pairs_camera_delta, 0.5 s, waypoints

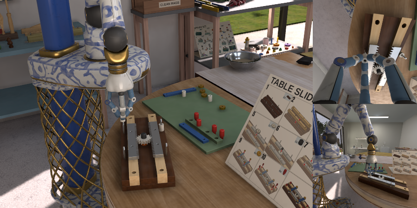R -112 32 1250, 4 91 42, 95 10 -31, 11, tips 0 -13 146, 12 7 146, -12 6 147. Base. Camera 1426, -4 -90 -42

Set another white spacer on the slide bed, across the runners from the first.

position x=+1 y=+11 z=+6 grip=-11 thumb thumb_x=+0 thumb_y=+8 thumb_z=-3 index index_x=-9 index_y=-6 index_z=-6 middle middle_x=+11 middle_y=-8 middle_z=-6
